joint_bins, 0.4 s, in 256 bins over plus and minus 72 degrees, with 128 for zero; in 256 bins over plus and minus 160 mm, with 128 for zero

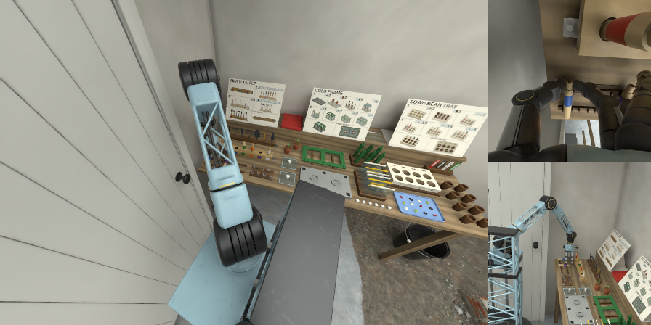R joints 45 50 -2 93 5 40 119, 558 -497 29, -1 7 -100, -98 -20 0, 8, tips 0 -18 175, 30 120 161, 0 14 177, -30 118 163. Torso joints 565. Base. Head -63 49. Camera -25 133 874, 30 -59 -75, -89 -45 0

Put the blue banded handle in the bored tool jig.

128 127 128 128 128 129 128 0 128 128 128 128 120 133 128 129 128 128 123 132 128 128 128 128 128 128
